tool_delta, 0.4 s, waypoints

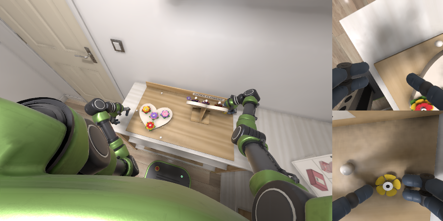R 475 796 462, 0 100 0, 96 0 -28, 39, tips 0 -29 129, 12 28 131, -12 28 131. L -302 699 353, 0 100 0, 72 0 69, 53, tips 0 36 133, 12 -34 134, -12 -35 135. Base. Camera 811, 0 86 51, 100 0 0

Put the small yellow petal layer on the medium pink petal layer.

R500500506500500500502t500499500i500501500m500501500 L500500500500500500501t500500500i500500500m500500500 B500500500
